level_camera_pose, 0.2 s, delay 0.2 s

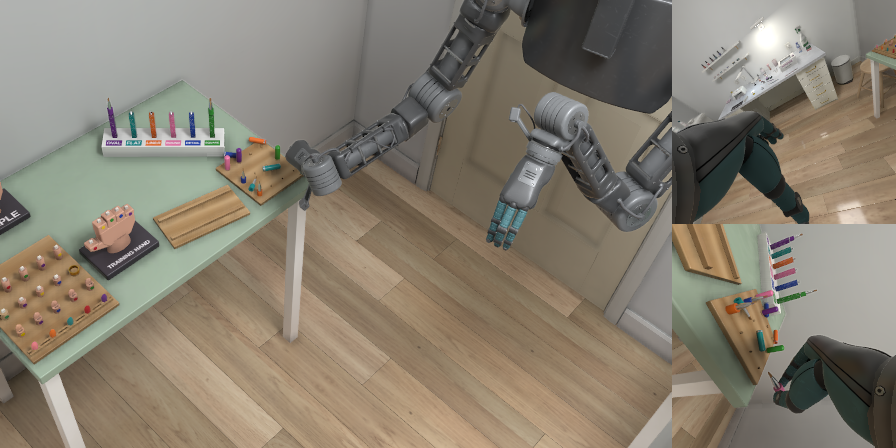R 38 1472 1448, 31 76 57, -75 -17 63, 1, tips 15 35 124, 16 58 126, 6 44 66, -10 41 58. L 410 1163 1025, 0 100 0, 52 0 86, 96, tips 15 12 123, 21 -106 124, 4 -106 125, -13 -107 122. Base. Camera 2301, 5 76 65, 100 -7 0
R510868612531576557425483563001t500500500i500500500m500500500r500500500 L603791506500600500552500586096t500500500i500500500m500500500r500500500 B500500500

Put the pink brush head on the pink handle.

R508863613530578555425483564000t501513496i502488496m500501496r500501498
